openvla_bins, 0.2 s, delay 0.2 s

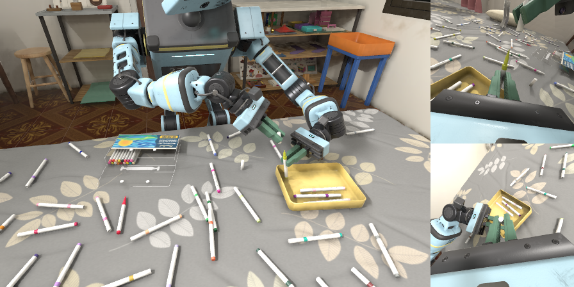R 174 -21 674, 77 62 11, -49 70 -53, 10. L 220 52 747, -80 55 -26, -55 -48 69, 10. Base. Camera 993, 0 -82 -57

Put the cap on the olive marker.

131 130 129 128 128 128 1 128 128 128 128 128 128 0 128 128 128
